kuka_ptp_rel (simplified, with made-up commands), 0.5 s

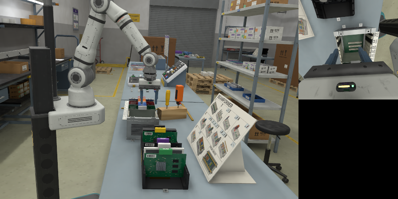R joints 41 13 128 1 39 -107, 357 -252 199, 1 1 -100, -91 42 0, 64. Torso joints 594. Base. Camera -250 -1379 549, 46 85 -26, 88 -46 5

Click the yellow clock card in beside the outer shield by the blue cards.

PTP_REL {A1 12.99, A2 8.01, A3 -12.04, A4 -0.11, A5 4.14, A6 -12.90}
